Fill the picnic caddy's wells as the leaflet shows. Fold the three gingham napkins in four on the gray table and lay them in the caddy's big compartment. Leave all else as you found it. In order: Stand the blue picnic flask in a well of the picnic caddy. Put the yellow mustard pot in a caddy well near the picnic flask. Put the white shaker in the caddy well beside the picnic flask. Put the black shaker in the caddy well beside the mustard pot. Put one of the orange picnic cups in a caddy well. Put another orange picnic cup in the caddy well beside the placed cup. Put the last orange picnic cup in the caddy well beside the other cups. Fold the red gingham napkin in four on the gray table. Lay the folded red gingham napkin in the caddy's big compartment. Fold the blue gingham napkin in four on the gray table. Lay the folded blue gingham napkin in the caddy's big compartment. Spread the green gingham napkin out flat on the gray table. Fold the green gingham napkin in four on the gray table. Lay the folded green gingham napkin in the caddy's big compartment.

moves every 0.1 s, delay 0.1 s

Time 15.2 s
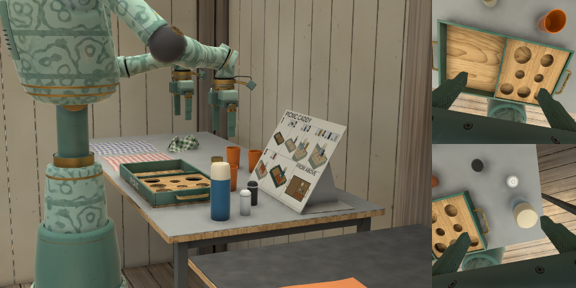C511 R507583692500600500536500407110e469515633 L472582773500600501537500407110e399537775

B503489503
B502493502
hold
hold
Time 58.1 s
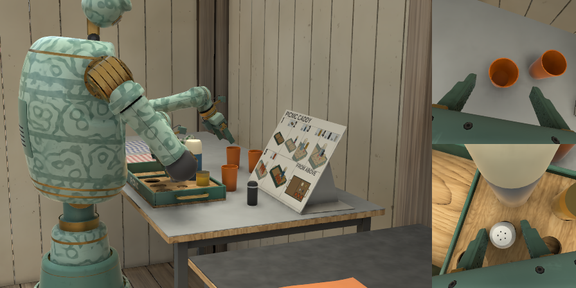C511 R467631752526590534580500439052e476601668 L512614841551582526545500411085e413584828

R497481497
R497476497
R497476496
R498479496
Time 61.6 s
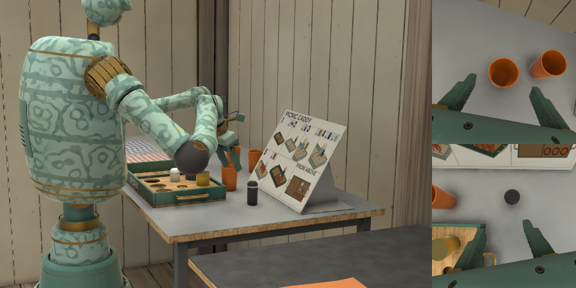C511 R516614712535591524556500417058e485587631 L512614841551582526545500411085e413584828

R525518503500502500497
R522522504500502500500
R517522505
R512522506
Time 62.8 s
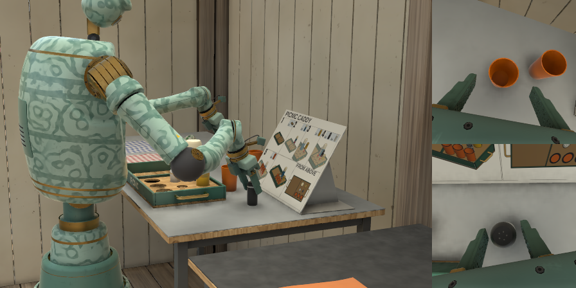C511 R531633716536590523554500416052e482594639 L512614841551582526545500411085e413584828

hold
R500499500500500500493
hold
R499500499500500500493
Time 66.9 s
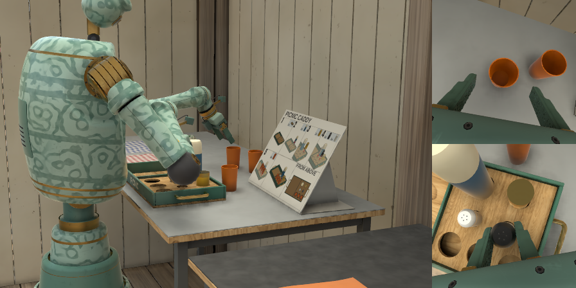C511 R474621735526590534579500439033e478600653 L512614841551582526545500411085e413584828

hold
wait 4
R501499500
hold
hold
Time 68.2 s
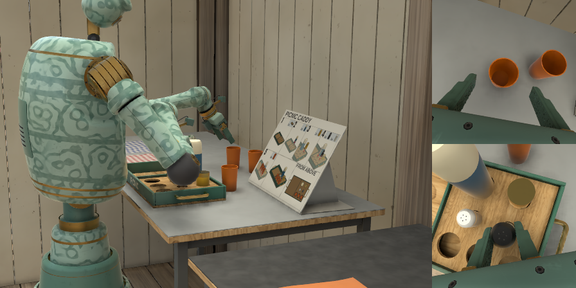C511 R474622735526590534579500439033e478600653 L512614841551582526545500411085e413584828

R500506499
R500505500
R499504500
R499503500
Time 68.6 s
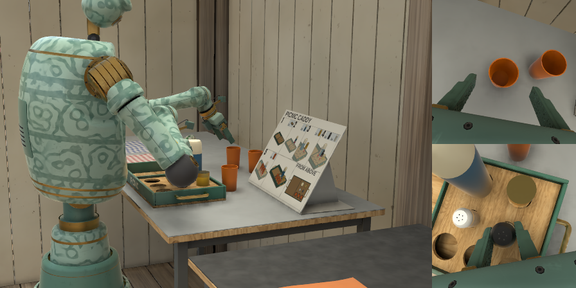C511 R474625735526590534579500439033e477601652 L512614841551582526545500411085e413584828

hold
hold
hold
R500502500
R500506500
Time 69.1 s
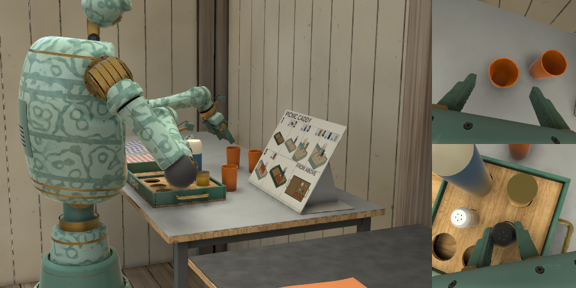C511 R473625735526590534579500439033e477601651 L512614841551582526545500411085e413584828

R500510499
R500512499
R499510500
R499507500
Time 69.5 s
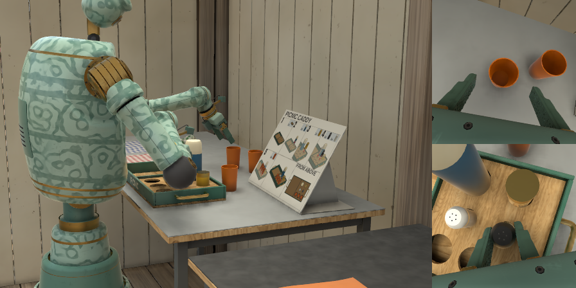C511 R474629735526590534579500439033e476602650 L512614841551582526545500411085e413584828

R499504500
hold
hold
hold
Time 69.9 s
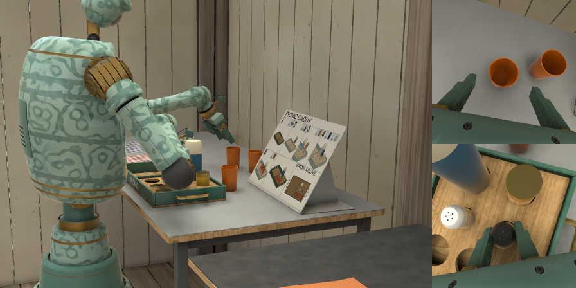C511 R473631735526590534579500439033e475602649 L512614841551582526545500411085e413584828

hold
R500501500500500500517
hold
hold
hold
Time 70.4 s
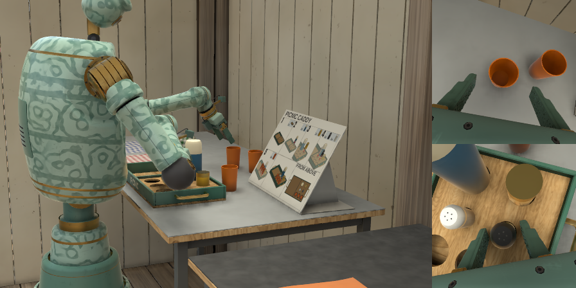C511 R473632735526590534579500439050e475602649 L512614841551582526545500411085e413584828

R499496499
R499491498
R498485497
R497479497
R497476496
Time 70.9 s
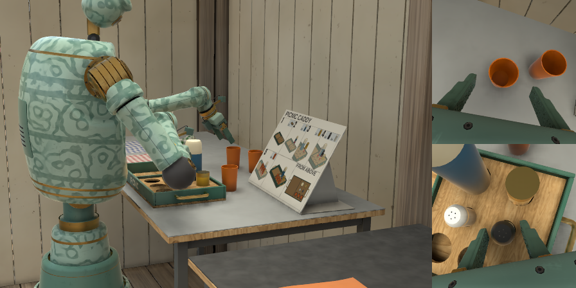C511 R473628734526590534579500439050e475602650 L512614841551582526545500411085e413584828

R498476496
R498483497
R499492499
hold
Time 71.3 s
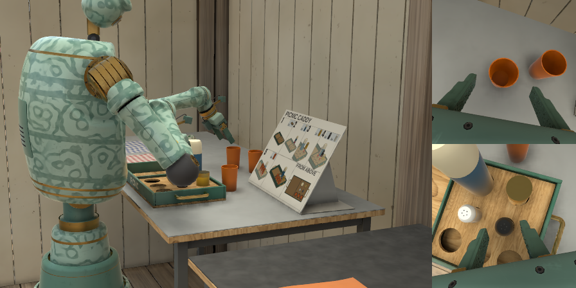C511 R472619733526590534579500439050e478600652 L512614841551582526545500411085e413584828

hold
hold
R505495496500499500503
R511490492500497501508
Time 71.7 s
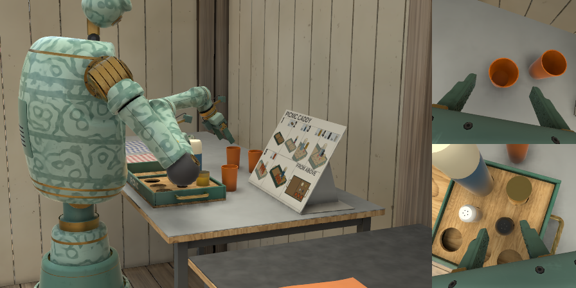C511 R472619733526590534580500439051e478600653 L512614841551582526545500411085e413584828

R518488490499493501500
R523488489499491501507
R528490490499490500500
R530492491499489500505
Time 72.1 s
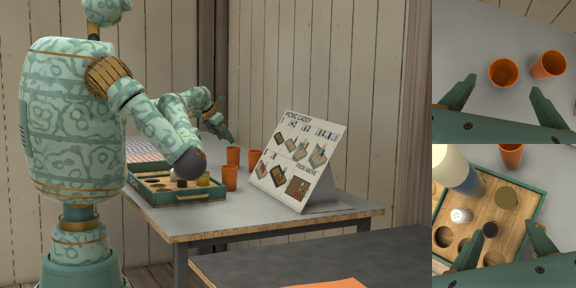C511 R481614729521591536585500448065e483595647 L512614841551582526545500411085e413584828

R529493495499488501500e505491488
R527495500499488501503
R526497507498487500500
R525498512498487500504 L500500500
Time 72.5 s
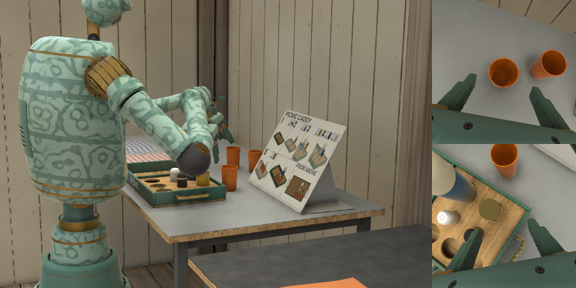C511 R493611728514592537593501464073e486591641 L512614841551582526545500411085e413584828

R525499517499487500500 L501502501
R526499519499486500500 L503505501
R526499521499486499500e506497525 L506508502
R524499522499486499503e505497527 L508512504500500500497
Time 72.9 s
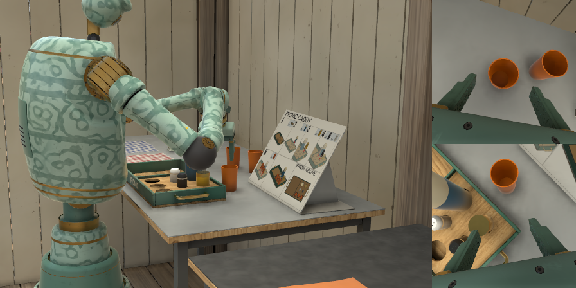C511 R504611735506593537599501484077e489588648 L513616841551582526545500411085e414584828

R519499520499488500500 L509514505
R514499519499490500500 L510516506
R509501519499491499500 L511516506
R505503520500492499500 L511517506500500500497
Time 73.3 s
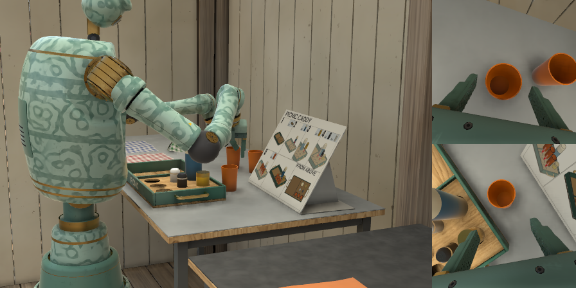C511 R512611744499593536600501501080e492586659 L518623844551582526545500411082e417584825

R502504521500493499500 L510515505
R500505521499494499500 L508513504
R500504517499495499500 L506509503
R499503512 L503506502
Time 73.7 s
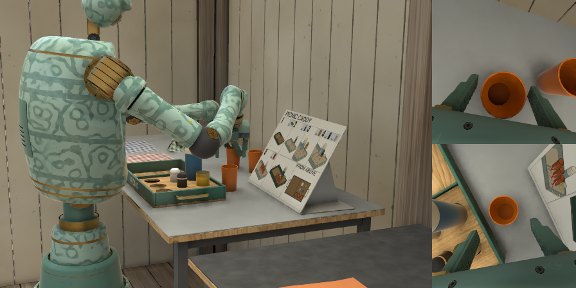C511 R513613753496594534599500511080e492585669 L522629846550583525545500411079e422584822

R499502506500499500500 L501502501
L500500500
hold
hold
L499499500500500500497
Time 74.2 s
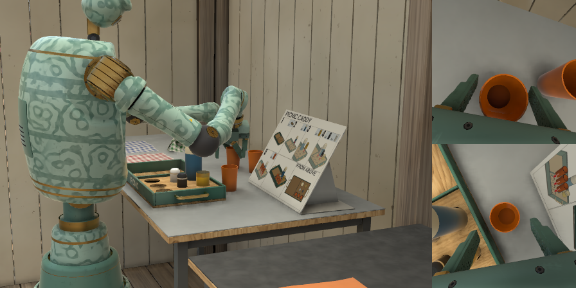C511 R513614755495594534599500513080e492584672 L523630846550583525545500411079e423584821

L499499500500500500497
L500500500500500500497
L500500500
L500499500500500499497
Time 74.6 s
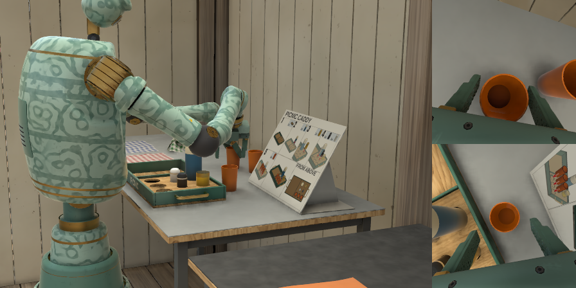C511 R513614755495594534599500513080e491584672 L523630846550583525545500411073e423584821

hold
L499499500500500500497
hold
L500500499500500500497
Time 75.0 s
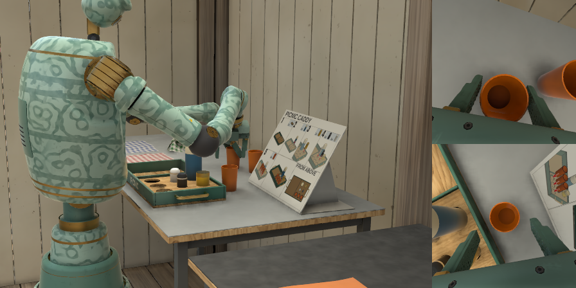C511 R513614755495594534599500513080e491584672 L523630847551582525545499411067e423584821

hold
L499499500500500500497
L499499500
L499499500500499500497
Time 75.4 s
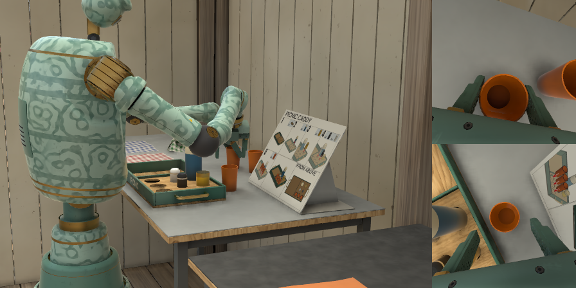C511 R513614755495594534599500513080e491584672 L523630846551582525545499411061e423584821

hold
L500500500500500500497
hold
L500500500500500500497
L500500500500500500497
L500500500500500500497
L499500500500500500497
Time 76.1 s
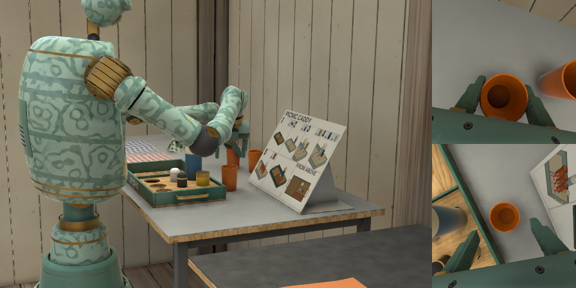C511 R513614755495594534599500513080e491584672 L522630846551582526546499411058e423584821

L499500500500500500497
L499498499500500500497
L499490499500501500497
L498481498500503500497
L496474497500505500497
L494473496500506500497
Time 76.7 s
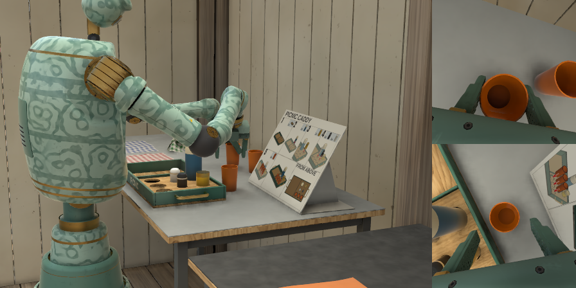C511 R513614755495594534599500513080e491584672 L522625846551582524543500410058e422584823

L492477494500507500497
L489483491500509500497
L484487488500511500500
L480489486500513500500
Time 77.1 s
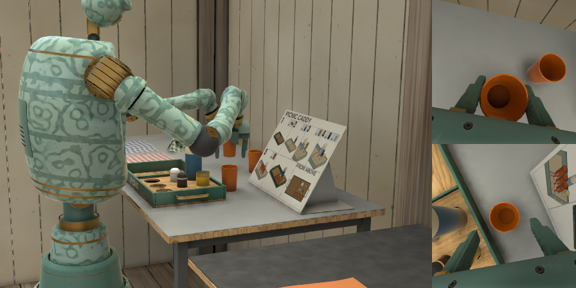C511 R513614755495594534599500513080e491584672 L517616842554582517530500405058e415582828

L478490483500515500500
L477492481500516500500
L476494480499515500500
L476496480499515500500
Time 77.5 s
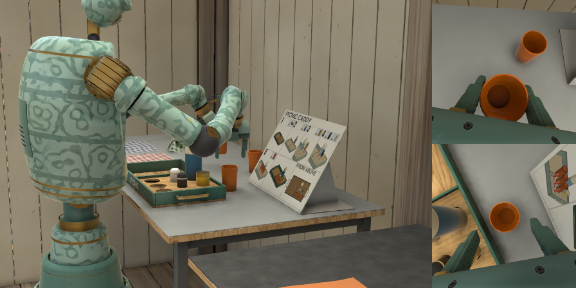C511 R513614755495594534599500513080e491584672 L509613836557582507511500401058e407582832

L477498480500516500500
L478499480500515500500
L479499480499515501500
L479500479499516501500
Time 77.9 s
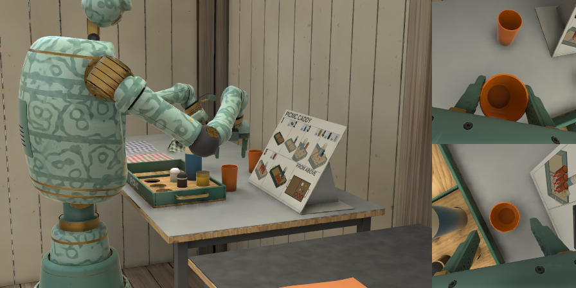C511 R513614755495594534599500513080e491584672 L499612827557582494489500401058e398581835

L478500478500516500500
L477500477500516500500
L478499477499516500500
L478500476499516500500
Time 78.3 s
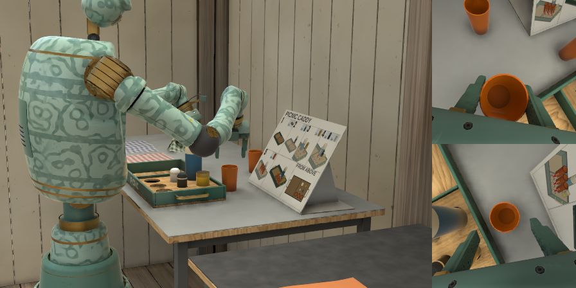C511 R513614755495594534599500513080e491584672 L490612817553582481466500406058e390579838

L478500476500516500500
L478499476500516500500
L478499475499516500500
L479500476499515500500
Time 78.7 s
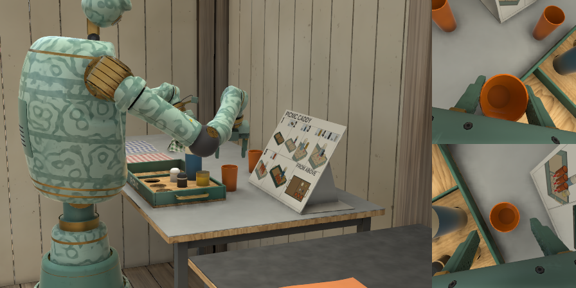C511 R513614755495594534599500513080e491584672 L481612807548582469445500416058e385577839

L479500476500515501500
L479499476500515501497
L480499476500515500497
L480500476500516500497
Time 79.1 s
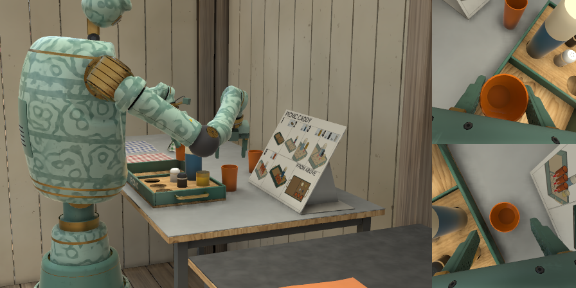C511 R513614755495594534599500513080e491584672 L472612797539582459428500431058e382575840

L479500476500517500497e499504498
L479500475499517500500
L480500475499517500500
L480499475500517500500
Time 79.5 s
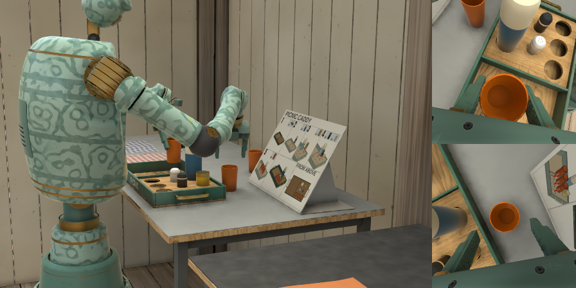C511 R513614755495594534599500513080e492584672 L462612785527582450412500453058e381577839

L481500474500516500500
L482500474500515501497
L483500474500514501497
L485500473500511500497
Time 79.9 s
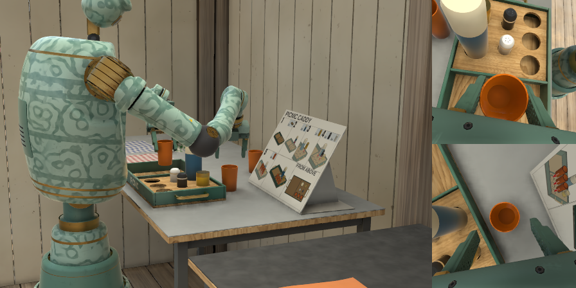C511 R513614755495594534599500513080e492584672 L455612775516582446404500472058e383578839

L488500472500508500497
L490500471500505500497
L492501468499501500497
L494501463500499500497
